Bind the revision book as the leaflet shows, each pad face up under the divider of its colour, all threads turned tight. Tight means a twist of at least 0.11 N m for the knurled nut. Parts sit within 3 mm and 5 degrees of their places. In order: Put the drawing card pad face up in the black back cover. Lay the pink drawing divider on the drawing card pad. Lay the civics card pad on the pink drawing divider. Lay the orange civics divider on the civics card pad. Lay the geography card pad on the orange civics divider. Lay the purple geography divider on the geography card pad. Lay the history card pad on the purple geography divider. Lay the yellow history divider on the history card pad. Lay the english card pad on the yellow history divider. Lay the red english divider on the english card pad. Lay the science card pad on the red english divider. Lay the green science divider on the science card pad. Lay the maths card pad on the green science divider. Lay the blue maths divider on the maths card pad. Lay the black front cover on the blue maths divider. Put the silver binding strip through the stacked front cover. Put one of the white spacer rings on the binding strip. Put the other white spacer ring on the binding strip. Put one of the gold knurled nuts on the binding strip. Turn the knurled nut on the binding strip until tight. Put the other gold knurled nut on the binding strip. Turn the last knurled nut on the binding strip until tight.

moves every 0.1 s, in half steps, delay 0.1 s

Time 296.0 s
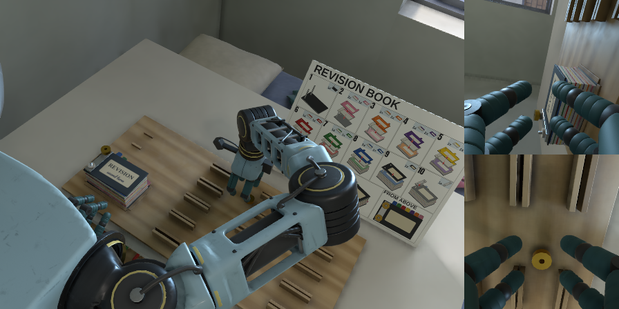C550 R527712401500600500545500589033t519475631i519524631m481525631r481475631e544624333 L447699373552510585510598482017t519517631i519484631m481484631r481516631e359691374

R499536499
R499524499
R499514499
hold
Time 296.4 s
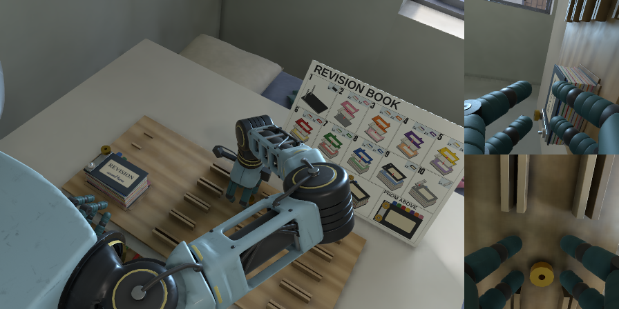C550 R527718401500600500545500589033t519475631i519524631m481525631r481475631e543627335 L447699373552510585510598482017t519517631i519484631m481484631r481516631e359691374

R499500499
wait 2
Rt500505500i500495500m500496500r500506500
hold
Rt500505500i500495500m500496500
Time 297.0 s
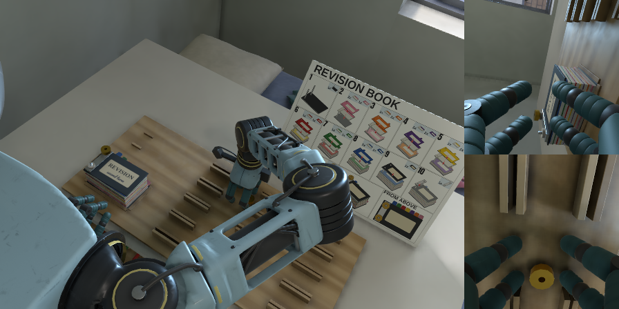C550 R527719401501600500545500589031t519476631i519524631m481524631r481476631e543627335 L447699373552510585510598482017t519517631i519484631m481484631r481516631e359691374

Rt500505500i500495500m500496500r500506500
Rt500504500i500496500m500496500
Rt500503500m500496500
Ri500499500m500499500r500502499
